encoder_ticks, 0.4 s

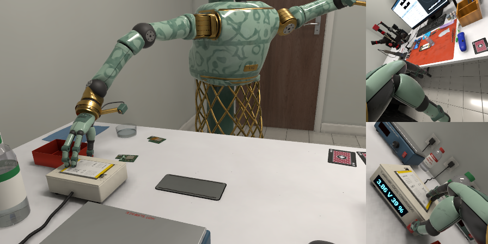R joints 96 70 -7 46 94 -30 -118, 326 -628 46, 25 -17 -95, 80 -53 30, 62, tips 15 12 104, 18 85 105, 3 87 104. L joints 142 68 53 108 89 67 -141, 423 278 258, 0 0 -100, -100 0 0, 81, tips 13 10 103, 18 -89 104, 3 -89 105. Torso joints 640. Camera 997 -639 350, -87 36 -33, 40 92 -5
3142,2849,1967,2571,3120,1703,711,62,15,12,104,18,85,105,3,87,104,3669,2817,2652,3277,3056,2809,442,81,13,10,103,18,-89,104,3,-89,105,640

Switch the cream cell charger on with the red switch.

3349,2797,1719,2667,3158,1681,722,71,14,4,104,18,89,104,3,90,105,3677,2824,2647,3278,3058,2810,436,81,13,10,103,18,-89,104,3,-89,105,640
